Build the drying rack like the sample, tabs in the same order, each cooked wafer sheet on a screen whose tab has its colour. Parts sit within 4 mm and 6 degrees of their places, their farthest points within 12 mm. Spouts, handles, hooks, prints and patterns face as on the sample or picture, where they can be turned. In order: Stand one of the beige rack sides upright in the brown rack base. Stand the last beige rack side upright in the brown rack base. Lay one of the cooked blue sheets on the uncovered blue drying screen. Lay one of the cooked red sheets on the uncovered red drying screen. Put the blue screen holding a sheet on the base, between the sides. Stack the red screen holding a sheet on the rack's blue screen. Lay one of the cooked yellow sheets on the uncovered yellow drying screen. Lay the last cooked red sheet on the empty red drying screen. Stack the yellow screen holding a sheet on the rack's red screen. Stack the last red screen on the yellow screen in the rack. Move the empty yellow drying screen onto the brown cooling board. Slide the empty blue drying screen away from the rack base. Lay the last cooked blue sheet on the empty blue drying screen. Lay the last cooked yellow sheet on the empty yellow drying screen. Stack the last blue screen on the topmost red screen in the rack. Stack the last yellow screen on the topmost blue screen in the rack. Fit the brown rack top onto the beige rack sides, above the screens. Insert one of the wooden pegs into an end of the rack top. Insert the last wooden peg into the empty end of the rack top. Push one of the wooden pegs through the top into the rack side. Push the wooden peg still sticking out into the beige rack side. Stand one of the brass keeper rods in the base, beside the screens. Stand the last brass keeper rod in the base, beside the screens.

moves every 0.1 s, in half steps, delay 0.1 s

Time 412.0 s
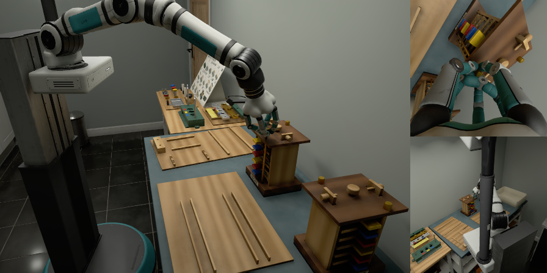C526 R547599467536591522593463503015t500485646i511496648m490486616r491511649l484496647e439504495

R497496503498500499500
hold
hold
hold
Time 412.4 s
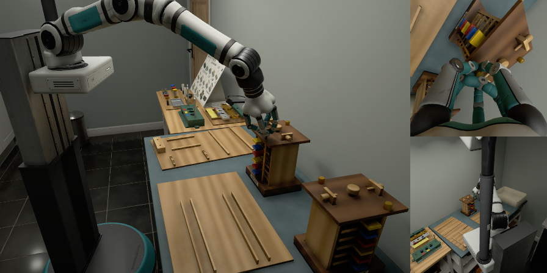C526 R547599468536591521593463503015t500485646i511496648m490486616r491511649l484496647e439503496

R497500501
R497502501
R497504501
R498504499
R498504499
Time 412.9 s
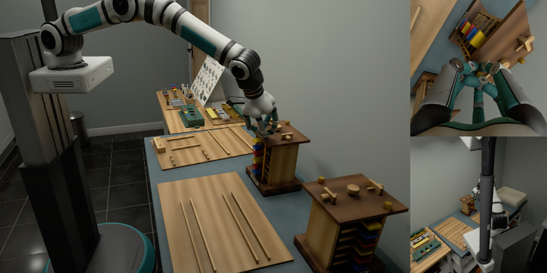C526 R547600468536591521593463503015t500485646i511496648m490486616r491511649l484496647e439504496

R497504501
R497504501
R497504501
R497504501
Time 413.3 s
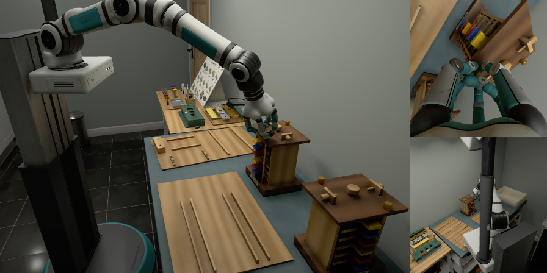C526 R547601467536591521593463503014t500485646i511496648m490486616r491511649l484496647e440505496

hold
R497502501
hold
hold
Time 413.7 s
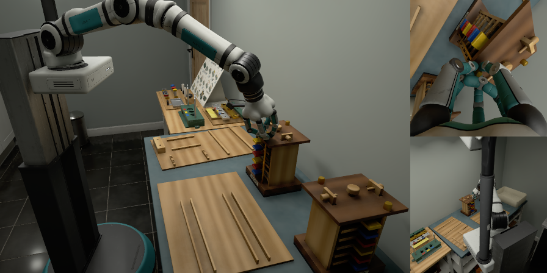C526 R547602467536591521593463503014t500485646i511496648m490486616r491511649l484496647e440505496

hold
Rt500496500i507498500r498502500l498498500
Rt500493500i510497501r497504500l497497500
Rt500492500i510497500r497505501l496496500
Rt500497500r498503501l498499500
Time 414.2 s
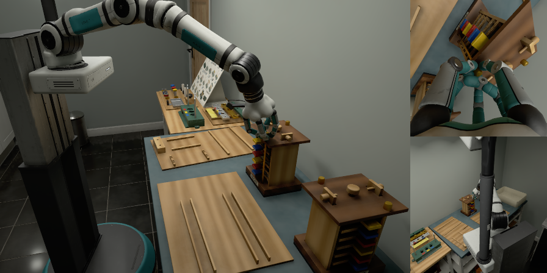C526 R547602467536591521593463503018t500482646i515495648m490486616r490512649l483494646e440505496

Rt500502500i501499499r499501499l500501500
Ri499500499r500501497l502502500
Rt500503501r499501498
Rt500502500r499502498
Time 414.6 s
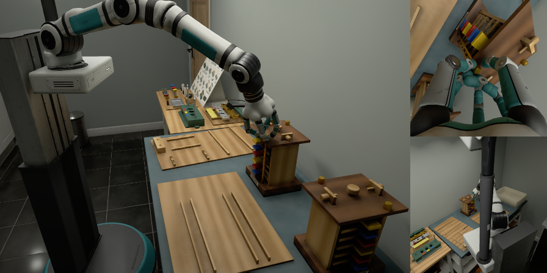C526 R547602467536591521593462503021t500479646i521493648m490486616r489515649l481493646e440505496

Rt500501500
hold
hold
R494478500
R487460499
